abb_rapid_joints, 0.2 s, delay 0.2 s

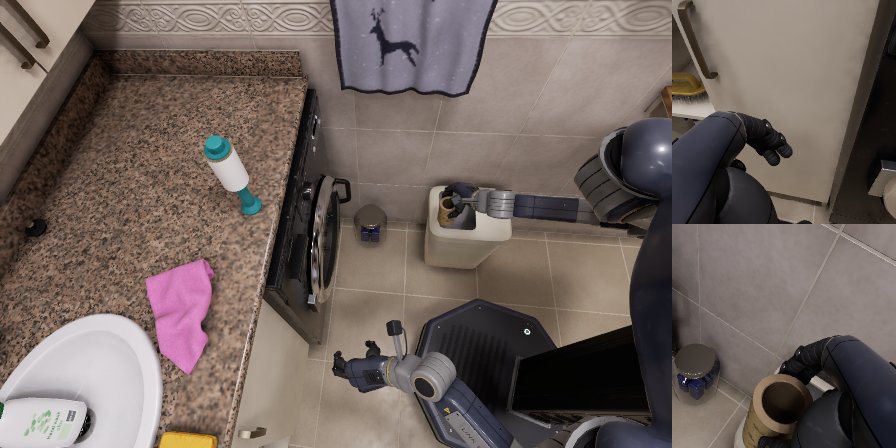R joints -36 -41 34 104 -14 -46 92, 306 -382 571, 26 14 -96, 42 -91 -2, 45, tips 15 17 124, 24 77 125, 6 77 125, -10 43 56, -22 42 51. L joints -43 -19 17 115 -26 -60 91, 420 140 675, 38 -37 -85, -71 -71 0, 60, tips 15 -9 124, 24 -84 126, 7 -85 126, -10 -41 66, -22 -39 59. Torso joints 447. Base. Camera 343 237 1595, 24 -39 -89, -92 -37 -9
T_ROB_R: MoveAbsJ [-36.2,-41.3,34.3,104.4,-14.2,-46.3,92.4], vmax, fine, tool0;
T_ROB_R: g_MoveTo 44.7;
T_ROB_R: Set_thumb [14.7,17.1,124.2];
T_ROB_R: Set_index [23.7,76.7,125.4];
T_ROB_R: Set_middle [6.0,77.1,125.4];
T_ROB_R: Set_ring [-10.3,42.9,55.6];
T_ROB_R: Set_little [-21.9,41.6,50.8];
T_ROB_L: MoveAbsJ [-43.1,-18.9,16.9,114.7,-25.9,-59.9,90.8], vmax, fine, tool0;
T_ROB_L: g_MoveTo 60.2;
T_ROB_L: Set_thumb [15.2,-9.1,124.5];
T_ROB_L: Set_index [23.9,-83.9,125.5];
T_ROB_L: Set_middle [6.8,-84.8,125.7];
T_ROB_L: Set_ring [-10.2,-40.5,65.9];
T_ROB_L: Set_little [-21.6,-39.0,59.4];
Set_torso [446.7];
Set_base [0.0,0.0,0.0];

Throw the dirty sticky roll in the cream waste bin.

T_ROB_R: MoveAbsJ [-34.3,-40.6,40.3,95.6,-13.9,-44.3,95.5], vmax, fine, tool0;
T_ROB_R: g_MoveTo 30.0;
T_ROB_R: Set_thumb [15.9,34.2,121.3];
T_ROB_R: Set_index [22.3,67.0,123.6];
T_ROB_R: Set_middle [6.4,70.2,123.6];
T_ROB_R: Set_ring [-10.5,43.2,55.2];
T_ROB_R: Set_little [-21.1,40.8,51.7];
T_ROB_L: MoveAbsJ [-43.1,-18.9,17.0,114.8,-25.9,-60.0,90.7], vmax, fine, tool0;
T_ROB_L: g_MoveTo 60.4;
T_ROB_L: Set_thumb [15.3,-9.0,124.5];
T_ROB_L: Set_index [23.8,-83.8,125.5];
T_ROB_L: Set_middle [6.7,-84.8,125.8];
T_ROB_L: Set_ring [-10.5,-40.6,65.6];
T_ROB_L: Set_little [-21.1,-39.0,58.9];
Set_base [-0.1,0.0,0.0];
